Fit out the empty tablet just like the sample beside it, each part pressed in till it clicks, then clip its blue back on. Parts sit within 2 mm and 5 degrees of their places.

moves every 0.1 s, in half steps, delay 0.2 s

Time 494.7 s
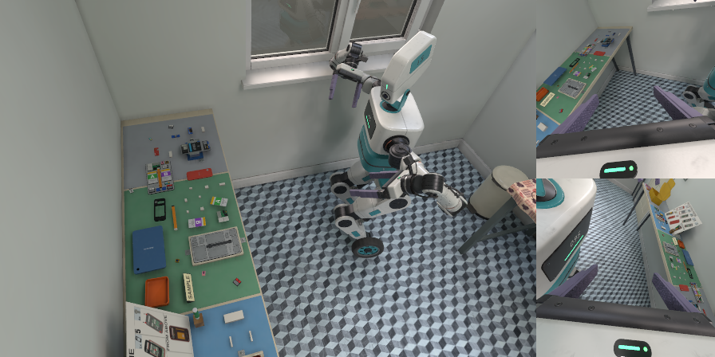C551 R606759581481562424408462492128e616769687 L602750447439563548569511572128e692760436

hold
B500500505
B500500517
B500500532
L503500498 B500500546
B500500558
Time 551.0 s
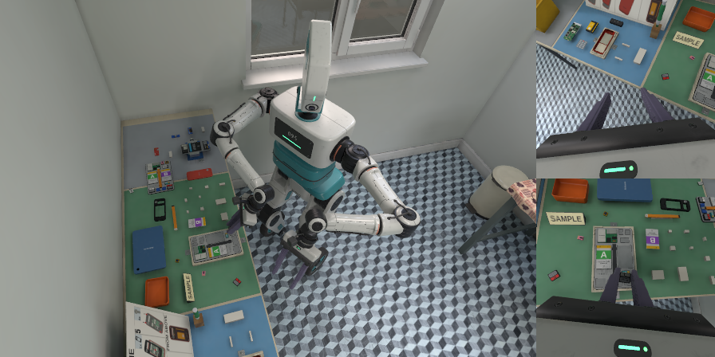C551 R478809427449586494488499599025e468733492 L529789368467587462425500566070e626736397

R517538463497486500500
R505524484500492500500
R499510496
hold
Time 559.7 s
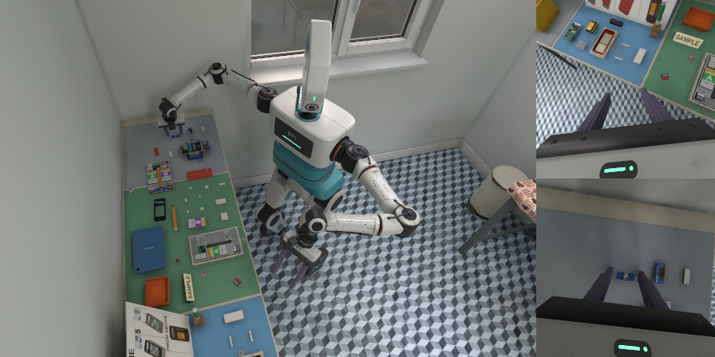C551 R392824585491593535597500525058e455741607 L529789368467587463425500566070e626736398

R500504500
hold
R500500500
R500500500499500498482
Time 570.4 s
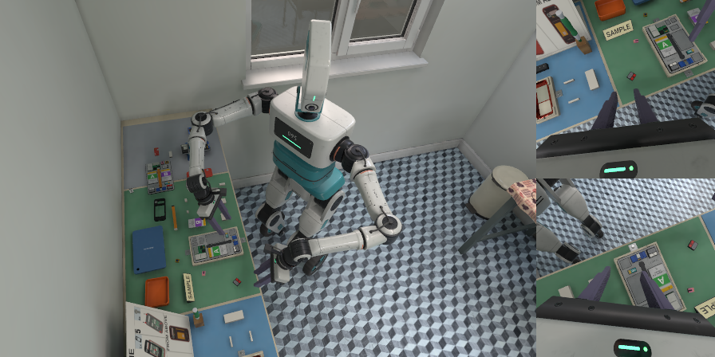C551 R470813437536592487467499405069e443744521 L504806375450586502504499600038e610742393

R432472553499566496500 L446538515500558503500
R433474554499566496500 L459536512498550501500
R432474553498566497500 L473528507498540501500
R433474554498566497500 L485516503498524501500
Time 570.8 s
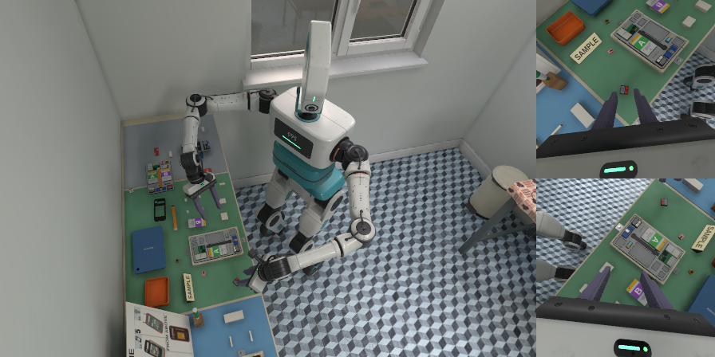C551 R456807449527591468425499434069e436739546 L491814379455586526548499587038e590750393

R432472555496566498500 L496510501497510500500
R432474555497566500500
R432474555497566500500
R431474558497566500500e516484558
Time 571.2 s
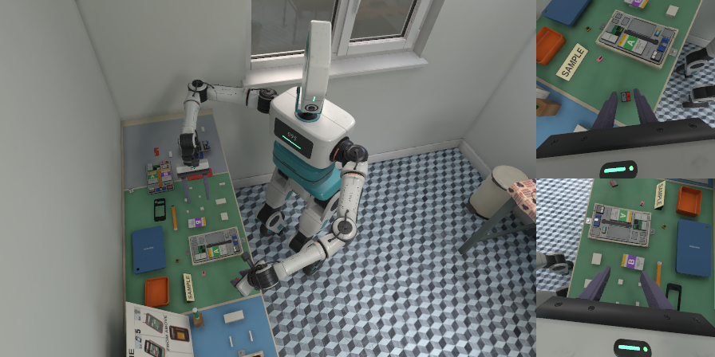C551 R440801461509589456402500479069e436736566 L487819381461586534565500576038e578752396

R431474558497566500500
R431474558497566500500
R434476559498566501500
R442478550497562502500
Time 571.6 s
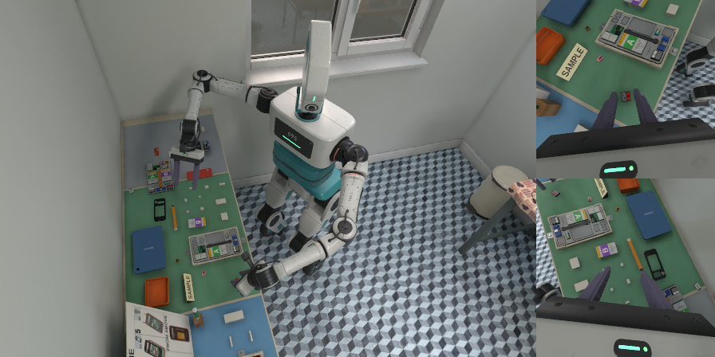C551 R425795474486588455405500530069e439733580 L487818381461586533565500576038e578752396

R455482540497554502500
R470488527498536501500
R485494513500520500500
hold
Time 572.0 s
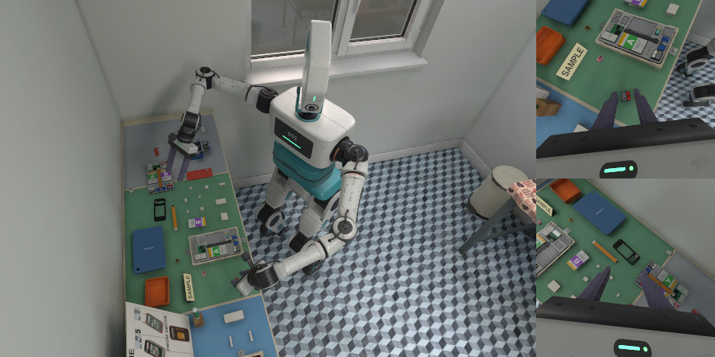C551 R412790485466587464428500569069e441733585 L487819381461586533565500576038e578752396

R499500498501502502500
hold
hold
L495508504
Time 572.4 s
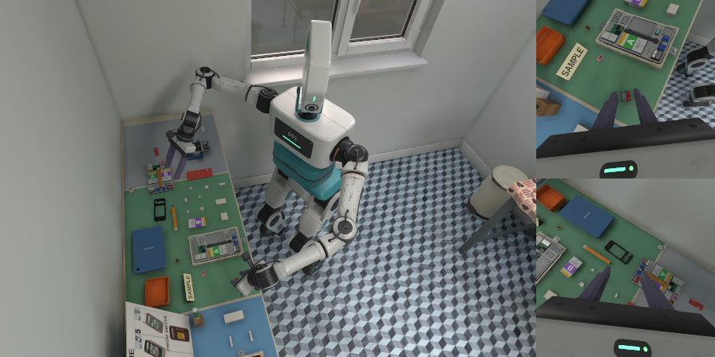C551 R410789487462587467435500576069e441733584 L487819381461586533565500576038e578752396

L492516506
L489518506
L491518504
L495518504
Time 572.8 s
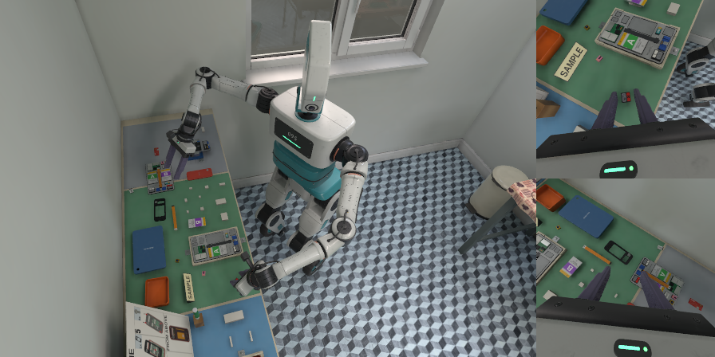C551 R410789487462587467435500576069e441733584 L487820381461586533565500576038e577753396

L498516501
L498512501
L498506501
L500502500
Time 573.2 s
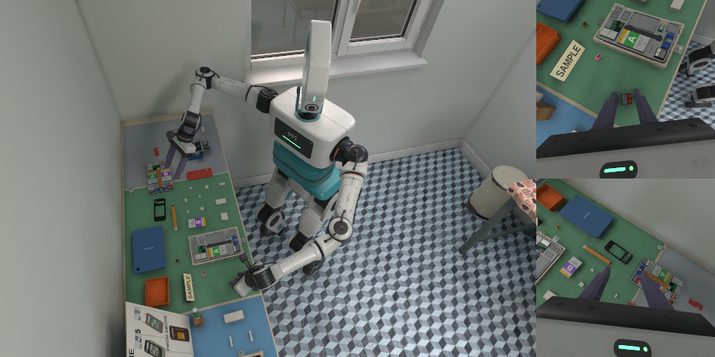C551 R410789487462587467435500576069e441733584 L485824382461586533565500576038e575755397

L500500500501498502482
hold
L500500500500500500500
hold
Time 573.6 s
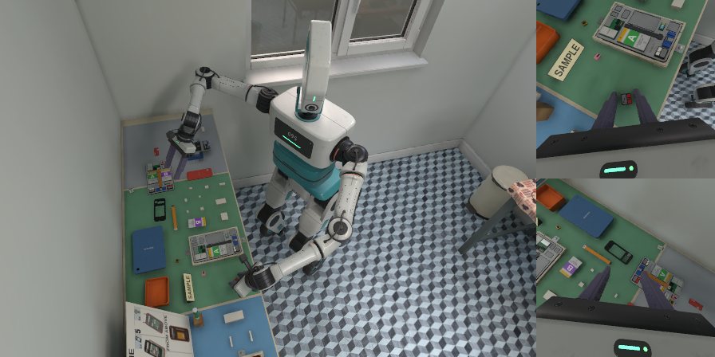C551 R410789487462587467435500576069e441733584 L485825382461586533565500576038e576755397

hold
hold
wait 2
L500486500
L500472503500496500500
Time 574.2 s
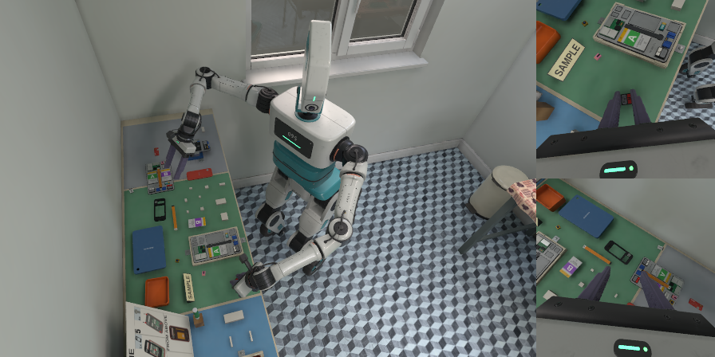C551 R410789487462587467435500576069e441733584 L485825382461586533565500576023e576755397

L498456507500484500500
L496452515500472500500
L495466526500456500500
L492486536502444499500
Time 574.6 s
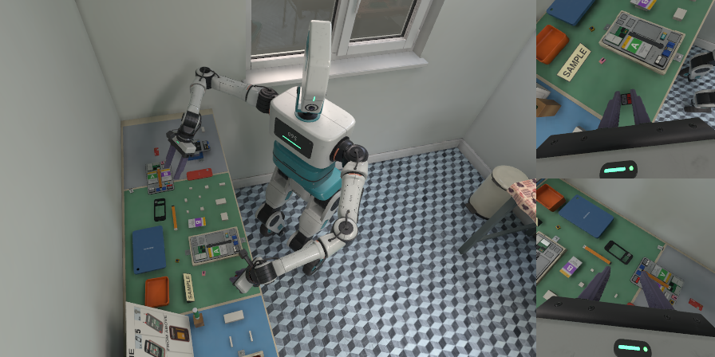C551 R410789487462587467435500576069e441733584 L485818383458586530558500581023e579752396

L491498542503440500500
L493500545501440502500
L494500546501442502500
L492500546503442500500e488496501
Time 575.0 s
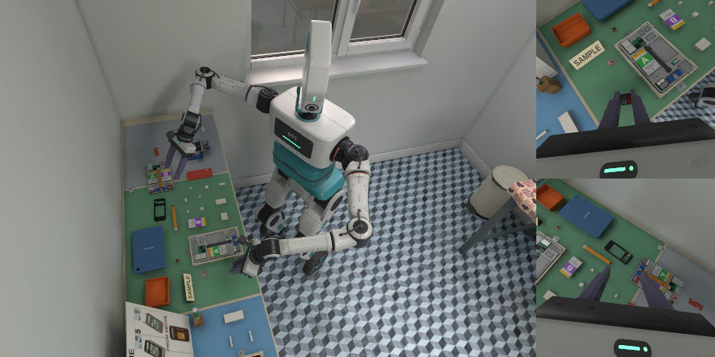C551 R410789487462587467435500576069e441733584 L483815391450586510520500598023e590748393

L490500544502438499500e471508504
L493502545502436499500e453508507
L493500545500434500500
L493498545500434500500
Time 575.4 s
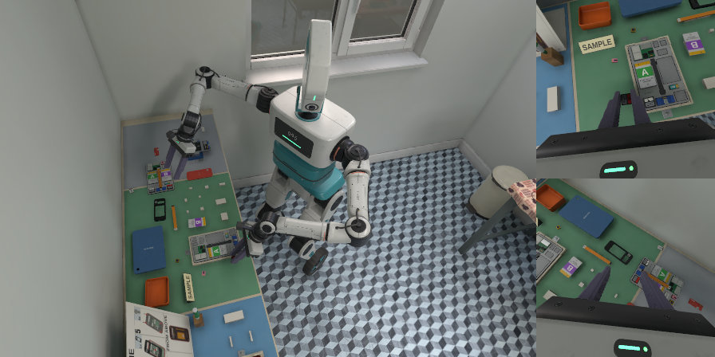C551 R410789487462587467435500576069e441733584 L481815401451586487475500597023e589746393

L494498546500434500500e410504526
L496500548500434500500e406502534
L496500548500434500500e402504545
L497500550500434500500
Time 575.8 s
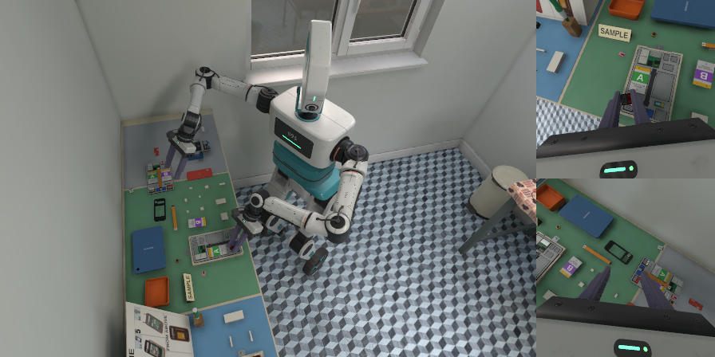C551 R410789487462587467435500576069e441733584 L480815412463586465432500573023e573748397

L500502550500434500500
L500500550500434500500
L500502550500436500500e422502570
L498506551500436500500e429478569
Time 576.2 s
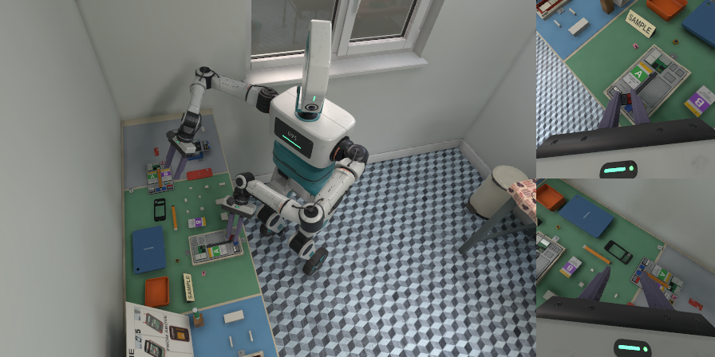C551 R410789487462587468435500576069e441733584 L479815423484586451405500531023e552750408

L498508541498442501500e438472568
L498510531498452501500e458472554
L500510520501468502500e475482533
L500506510501484502500
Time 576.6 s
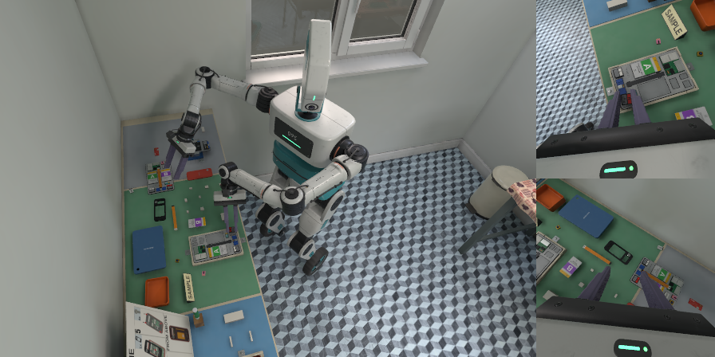C551 R410789487462587467435500576069e441732584 L479816433508585448401500485023e536748424

R500498500
L500502500
hold
hold
hold
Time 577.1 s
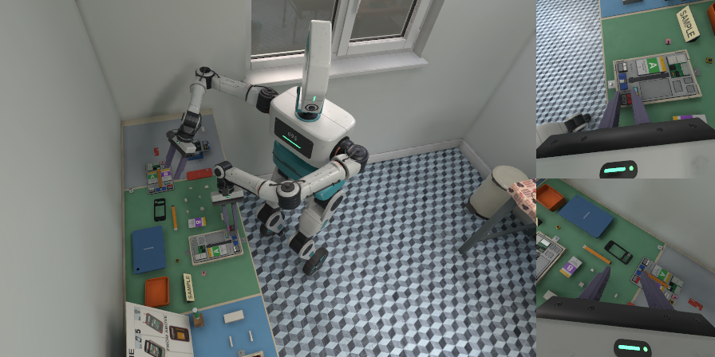C551 R410789487462587467435500576069e441733584 L479817435513585450404500474023e532746429

L502504496500498500500
L503508490
L502510489
L503510490
L502508493
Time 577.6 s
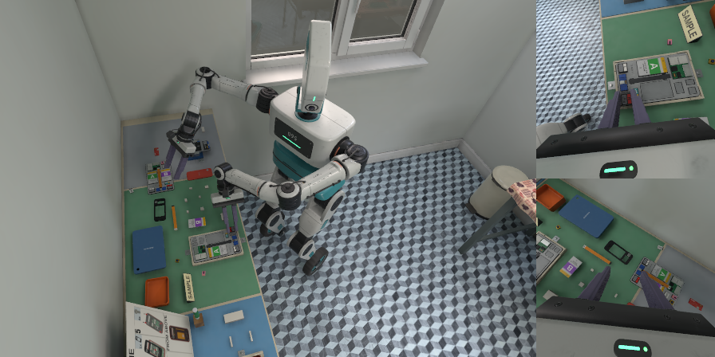C551 R410789487462587467435500576069e441733584 L479818433514585450404500473023e533746428

L500506497
L500504500
L500504500502500499510
L500504500502500499506
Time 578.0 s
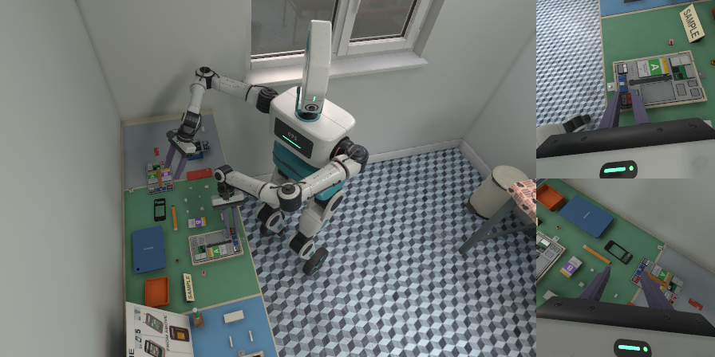C551 R410789487462587467435500576069e441733584 L480820432514585450404500473023e533747427

L500502500500500500500
hold
hold
hold
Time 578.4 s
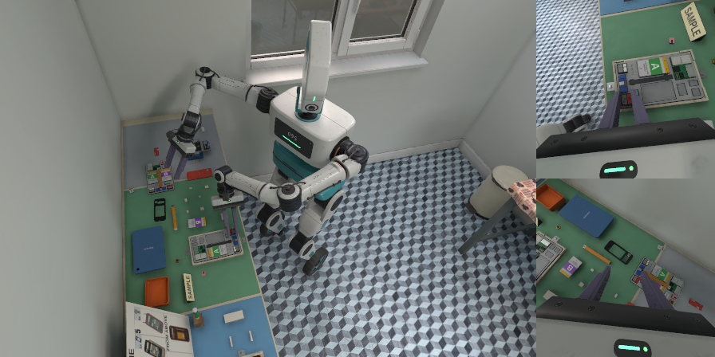C551 R410789487462587467435500576069e441733584 L480821432514586450404500473029e533747428

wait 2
L500490500
L500482500500500500471
hold
L500496500
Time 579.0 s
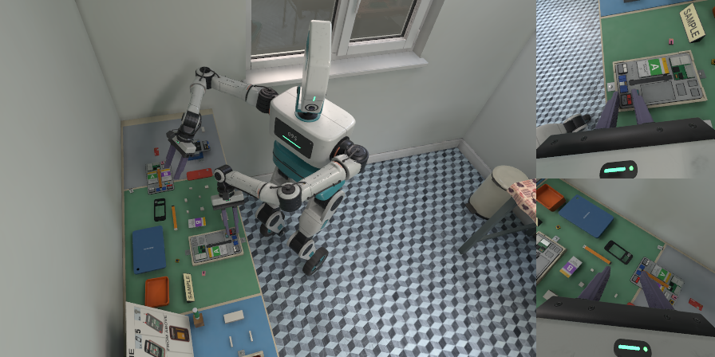C551 R410789487462587467435500576069e441733584 L480819432514586450404500473029e533747427

hold
L500500500
hold
L500502500
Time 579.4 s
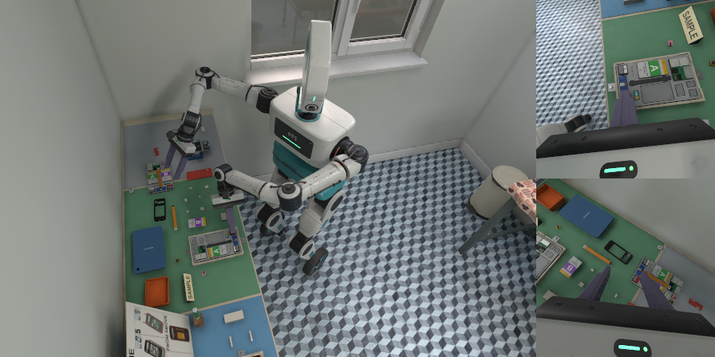C551 R410789487462587467435500576069e441733584 L480818432514586450404500473000e533746427

L500510500
L500516500
L500516500
L500514500
L500518500
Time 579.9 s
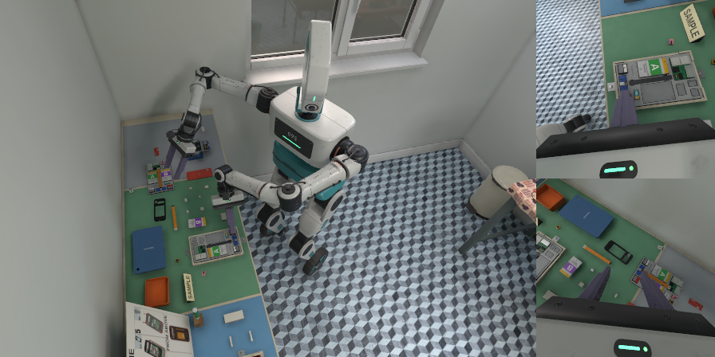C551 R410789487462587467435500576069e441733584 L480820432514586450404500473000e533747427

L500522500
L500526500
L502530499
hold
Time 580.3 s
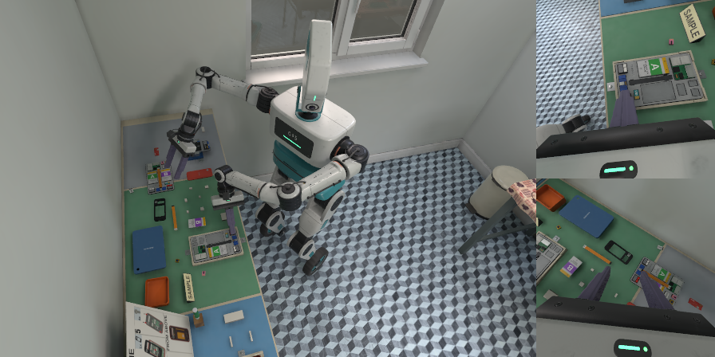C551 R410789487462586467435500576069e441733584 L480820432514585449404499473000e533747428

hold
R502508496500502500488 L500512500
R511516494502506499500 L500496500504500499540
R533526488500512497500 L502486499503500500540
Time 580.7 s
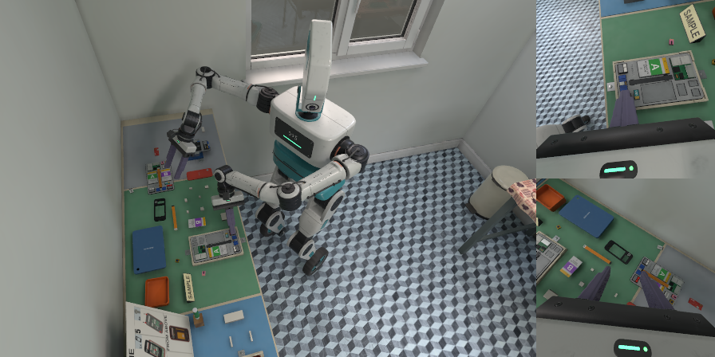C551 R410789487462586467435500576069e441733584 L480821432514585449404499473000e533748428

R559532482500518497500 L503480498501502502540
R582538477502524499500 L511476487500508500540
R596538472502526499500e479492418 L520474470500516500540
R602538470502526499500e482494399 L535478449500524500540
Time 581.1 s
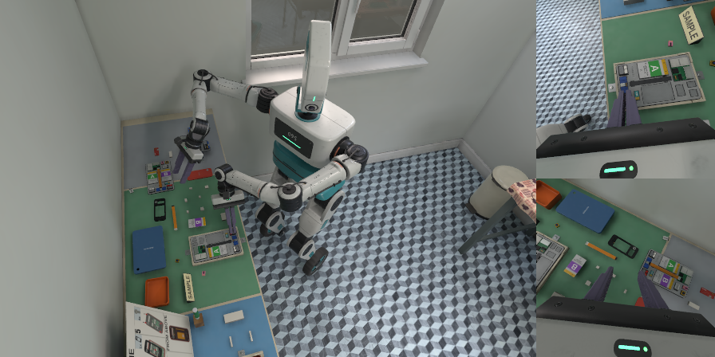C551 R420795484460587472444500583057e439734579 L480818432513586450403500474014e534746427

R602538470500528497500e489500387 L550482433500530500526
R601538472500528497500e497512381 L557478423502532499500
R599536472500526497500e507518378 L561468418502534499500
R587528476500524497500 L564464418502534499500
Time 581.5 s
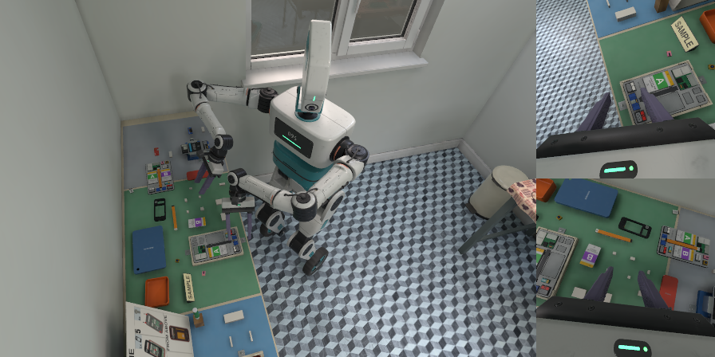C551 R442804478456588482462500592057e436733558 L489813419503586448400500494070e544741413

R569516482500522497500 L563464417502534499500
R543508488500516497500 L563464417502532499500
R521504495500508497500 L563462417500532500500
R508500497 L562462419499534498500
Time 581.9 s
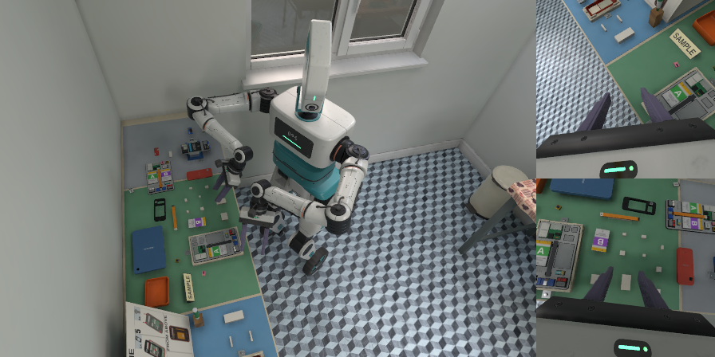C551 R460809473454588490478500598057e438737534 L503805401489586451402499521070e570734398

R502500499500500500500 L562462419499534498500
L563462417502532499500e632492507
L562464419502532499500
L553468431499532498500
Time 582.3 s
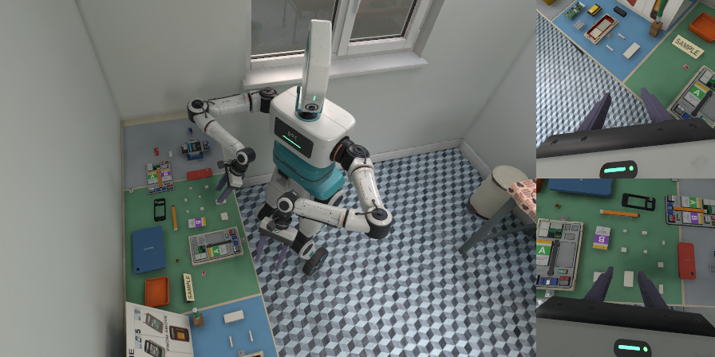C551 R462809472454589491481500598057e439737531 L517796383477586455411500545070e601731393

L541474445499528498500
L525484467499518498500
L513492483500510500500
hold
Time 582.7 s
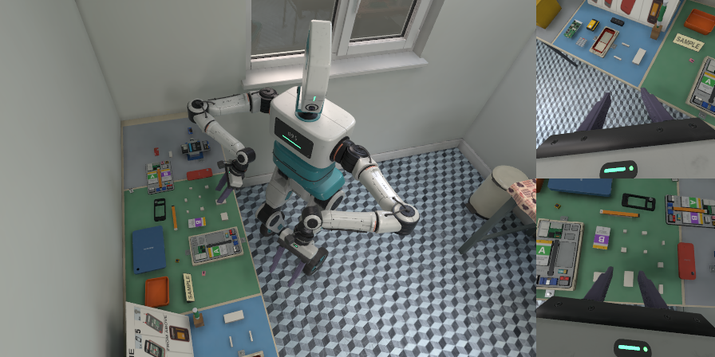C551 R462809472454589491481500598057e439738531 L528790369468587462423500563070e623732397

L500500497
hold
hold
B500500501
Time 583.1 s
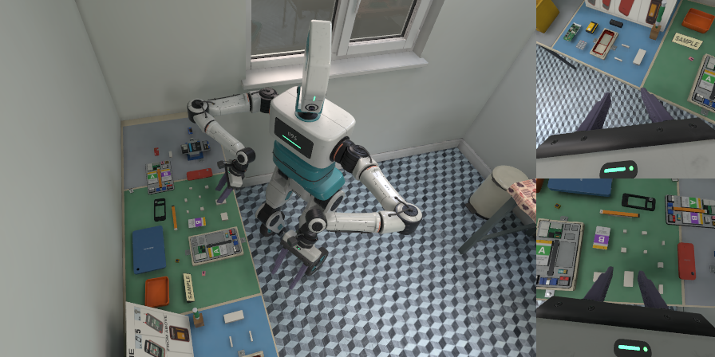C551 R461809472454589491481500598057e439738531 L529789368467587463425499566070e626732398

B500500509
B500500522
R502500499 L503502500 B500500529
B500500522
L500500500 B503500507
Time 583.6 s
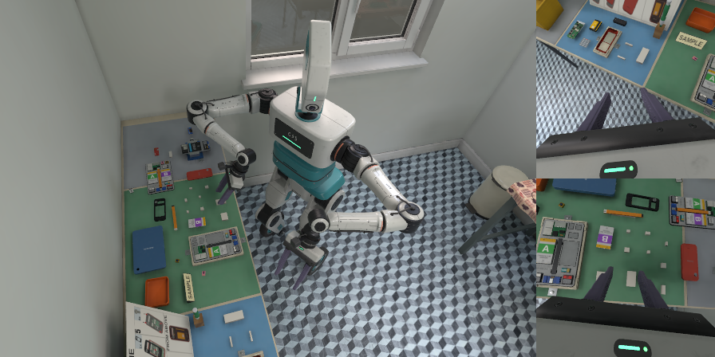C551 R462809470455589490479500598057e439738527 L531789367468587462423500564070e630732400

B514500496
B530500492
B543500490
B551499488
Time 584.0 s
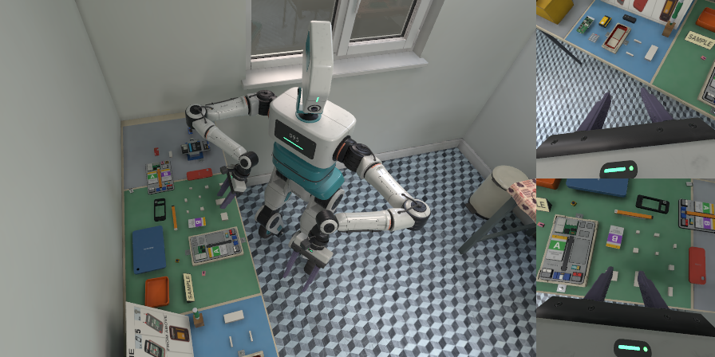C551 R464809464455588488474500597057e438738520 L538789364469586460420499561070e633732400

B552499487
B546499488
B535500491
B520500495
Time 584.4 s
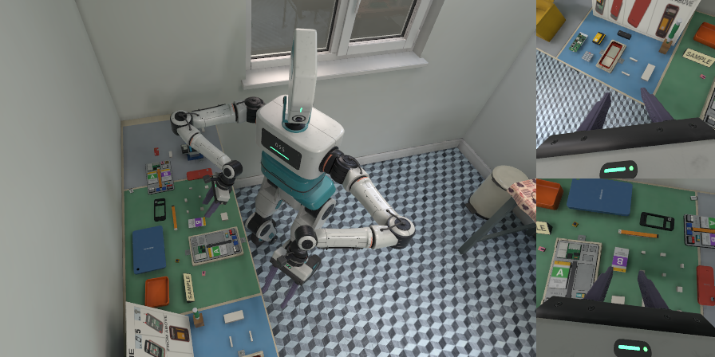C551 R447809452455589490478500597057e423738509 L517789349468587462423500563070e614732383

hold
hold
hold
R500500500
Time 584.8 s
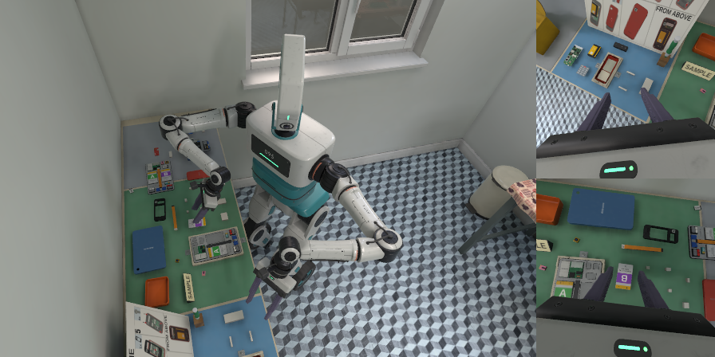C551 R439810446455589491479500598057e416738504 L507789342468587462424500565070e604732374

hold
hold
hold
R500506500
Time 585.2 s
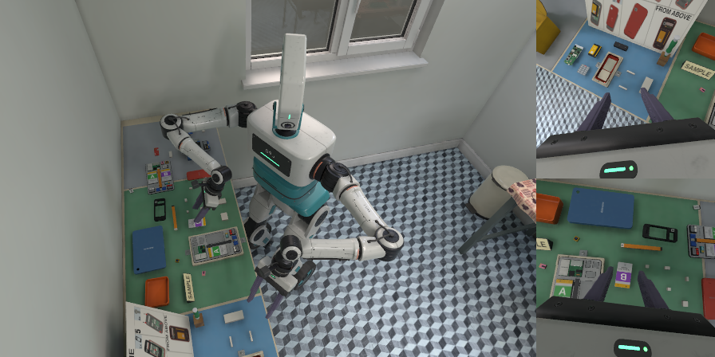C551 R440809447455589490479500598057e417738505 L508789343467587462424500565070e605732374

R499516498
R499528496
R499534496
R500526497
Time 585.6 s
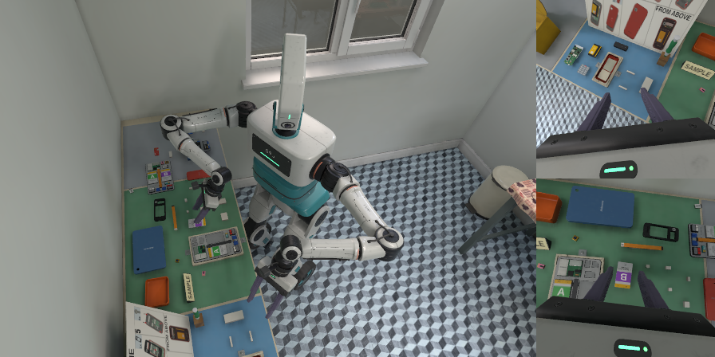C551 R439812446455589491479500598057e417739504 L508789343467587462424500565070e605732374

R499516498
hold
hold
hold
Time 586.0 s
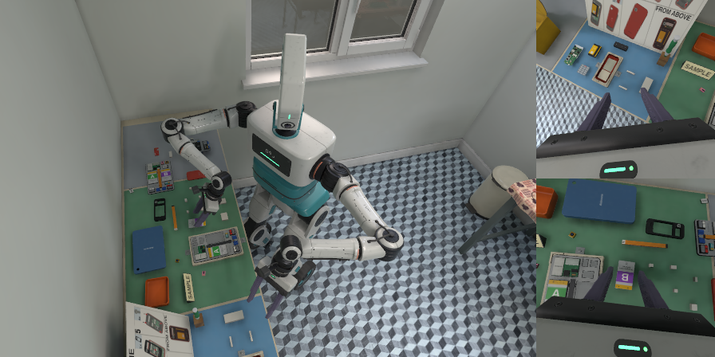C551 R439817446454589491479500598057e417742503 L508789343467587462424500565070e605732374

R497506500
R492514499
R492518499
R493518500
R494518499
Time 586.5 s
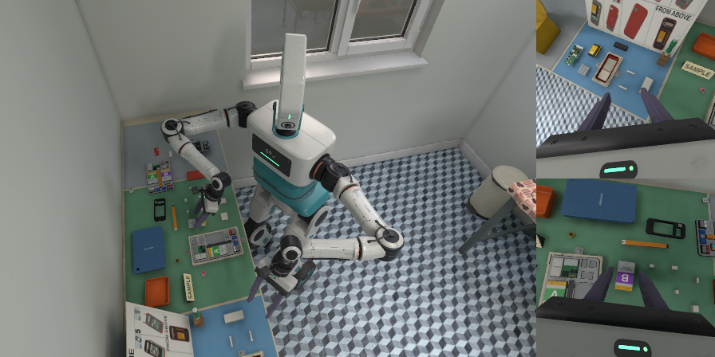C551 R438818446454589490479500598057e417743504 L508789343467587462424500565070e605732374

R497516500
R500510500
R500506500
R500504500
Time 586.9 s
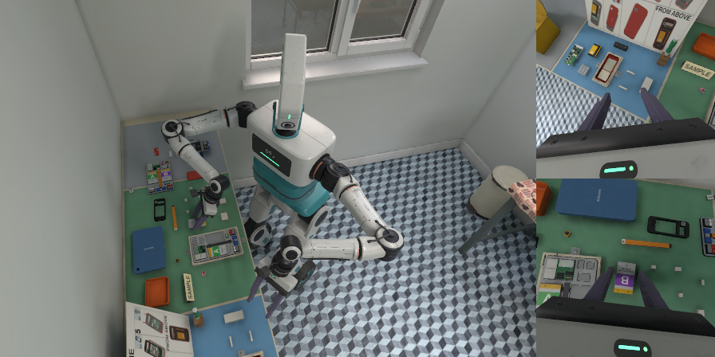C551 R437822446454589491479500598057e417745504 L508789343467587462424500565070e605732374

hold
hold
R500500500500500500483
hold
hold
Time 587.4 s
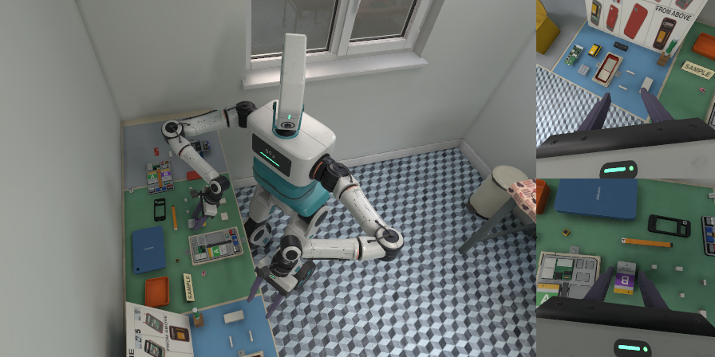C551 R437823446455589490479500598057e417745504 L508789343467587462424500565070e605732374

hold
hold
hold
R500488500
R500476500500496500500
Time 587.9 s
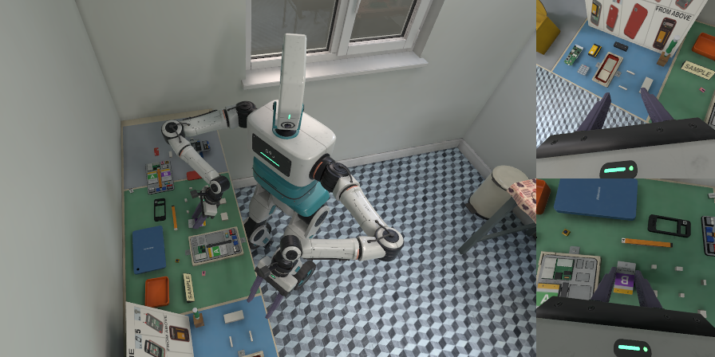C551 R437823446455589490479500598043e417745504 L508789343467587462424500565070e605732374

R502466496500484500500
R505460494500472500500
R511472487500458500500e490474527
R513490483500446500500e488480538
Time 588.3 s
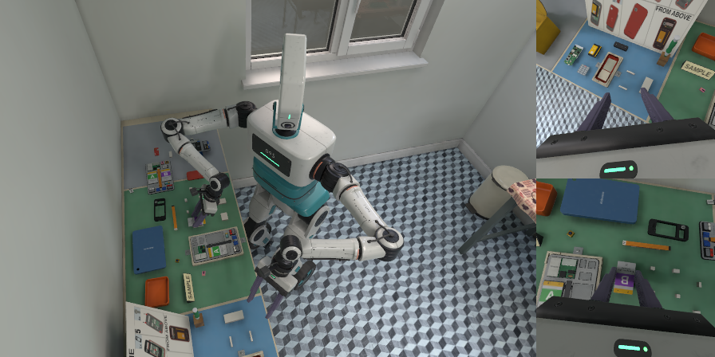C551 R437818445455589488474500597043e416743506 L508789343467587462424500565070e605732374

R515500484500438500500e489486546
R517500483500438500500e490490547
R519498481500438500500e490488550
R519500481500436500500
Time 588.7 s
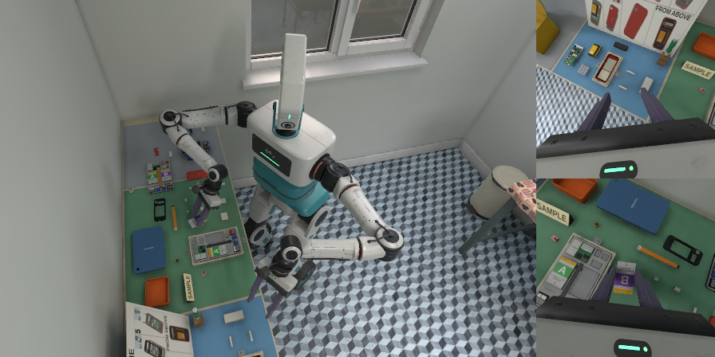C551 R440815442463589472439500579043e414738514 L508789343467587462424500565070e605732374

R520500483499436498500
R519500486499438498500
R518498484500438500500
R518500484500438500500e501484519
